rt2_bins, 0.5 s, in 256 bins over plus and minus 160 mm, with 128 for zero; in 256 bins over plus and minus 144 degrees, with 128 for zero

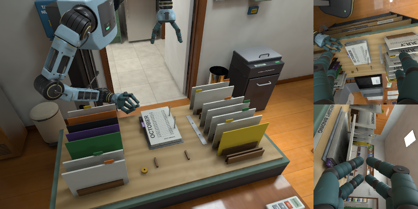R 285 -242 93, 95 -30 6, -1 17 99, 3, tips 19 -11 130, 19 8 129, -19 6 129, -19 -11 129. L 416 -71 373, 5 -23 -97, 97 23 0, 112, tips 19 66 131, 19 -66 131, -19 -66 131, -19 66 131. Base. Camera 534 -999 768, -14 75 -65, 99 17 -2

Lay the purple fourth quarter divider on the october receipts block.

0 98 152 182 126 127 145 216 128 128 128 128 128 128 128 128 128 128 128 128 129 128 128 128 128 128 0 128 128 128 128 128 128 128 128 128 128 128 128 128 128 128
